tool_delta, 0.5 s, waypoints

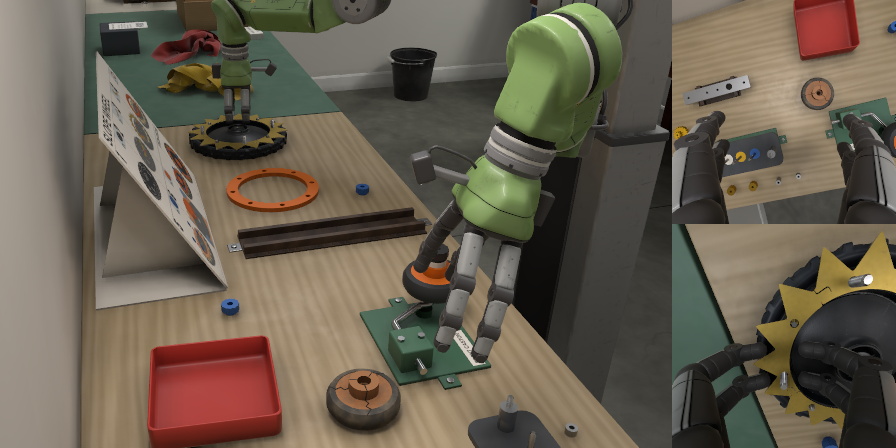R -217 596 1583, 0 100 0, 9 0 -100, 30, tips 18 -24 131, 18 22 131, -18 23 131, -18 -23 131. L 118 407 590, -31 95 -8, -2 8 100, 126, tips 18 74 147, 18 -74 147, -18 -74 147, -18 74 147. Base. Camera 1438, 1 48 88, 100 -1 0

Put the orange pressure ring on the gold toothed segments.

R500500491500500500503t500499500i500502500m500502499r500498500 L500500500 B500500500
